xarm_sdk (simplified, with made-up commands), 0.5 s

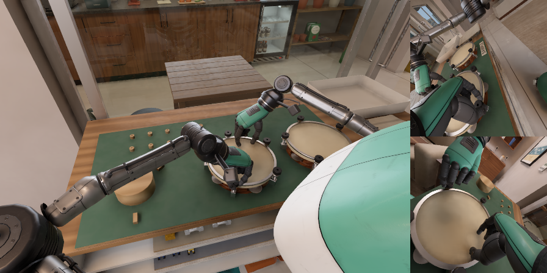R 636 -40 72, -1 1 -100, -3 100 1, 20, tips 15 23 124, 15 71 126, 7 44 74, -10 40 66, -22 39 59. L 470 52 80, -1 0 -100, -27 96 0, 3, tips 21 -35 123, 19 -59 125, 7 -45 63, -11 -43 56, -22 -42 51. Base. Camera 112 214 569, 75 -16 -64, -22 -98 -1
right.set_servo_cartesian([636.0, -39.9, 72.3, 179.4, -0.4, -178.3])
right.set_gripper_position(175)
right.move_thumb(15.4, 22.7, 124.2)
right.move_index(14.9, 71.4, 125.6)
right.move_middle(6.5, 43.5, 73.8)
right.move_ring(-9.7, 40.5, 65.8)
right.move_little(-21.5, 39.2, 59.4)
left.set_servo_cartesian([470.3, 51.9, 79.6, 179.9, -0.3, -164.3])
left.set_gripper_position(22)
left.move_thumb(20.6, -34.5, 123.3)
left.move_index(19.1, -59.0, 124.6)
left.move_middle(6.9, -45.0, 63.0)
left.move_ring(-10.6, -42.6, 55.7)
left.move_little(-22.1, -41.9, 51.0)
base.move(0.0, 0.0, 0.0)

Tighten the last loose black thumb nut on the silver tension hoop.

right.set_servo_cartesian([637.7, -42.5, 53.9, 180.7, -1.1, -178.3])
right.set_gripper_position(218)
right.move_thumb(13.5, 18.0, 125.2)
right.move_index(15.8, 71.4, 126.1)
right.move_middle(6.5, 43.8, 74.0)
right.move_ring(-9.7, 39.8, 65.8)
right.move_little(-21.2, 39.3, 59.3)
left.set_servo_cartesian([476.1, 52.8, 78.9, 180.0, -0.8, -186.5])
left.set_gripper_position(0)
left.move_thumb(14.6, -55.1, 115.1)
left.move_index(19.1, -41.5, 116.9)
left.move_middle(6.9, -45.1, 63.0)
left.move_ring(-10.8, -42.9, 55.3)
left.move_little(-21.5, -41.1, 51.3)
base.move(0.1, 0.0, 0.0)
